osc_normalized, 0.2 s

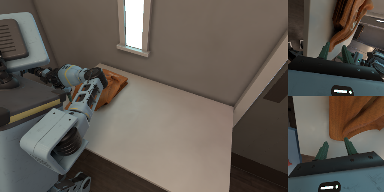R 383 138 95, 0 1 -100, 45 -89 -1, 51. L 485 293 103, 7 -87 -49, 5 -49 87, 39. Base. Camera -114 -595 887, 67 23 -70, 38 -92 5

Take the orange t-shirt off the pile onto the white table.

[0.020, 0.013, -0.029, -0.008, -0.011, 0.243, 0.07, 0.037, 0.027, -0.014, -0.032, -0.007, 0.025, 0.29, 0.000, 0.000, 0.000]
